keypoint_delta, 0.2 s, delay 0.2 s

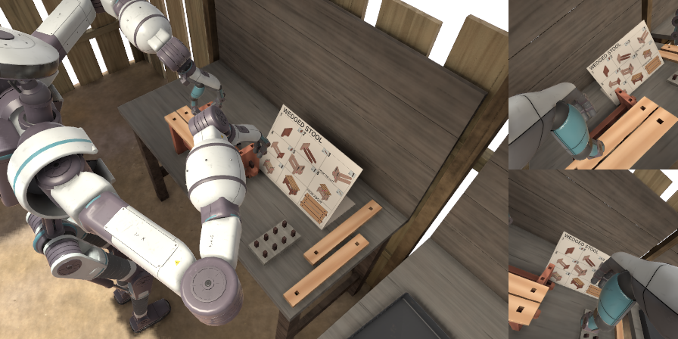R -33 963 799, 0 100 1, 88 0 48, 70, tips 21 13 153, 30 103 155, 6 103 155. L -181 987 1050, -15 98 -10, -88 -18 -44, 55, tips 21 -20 153, 30 -96 155, 6 -95 154. Base. Camera 1323, 0 79 61, 100 0 0

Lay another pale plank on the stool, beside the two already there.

R564562450495499523505499472t500501500i500499500m500499500 L501494500503501503497499497t500500500i500499500m500500500 B500500500
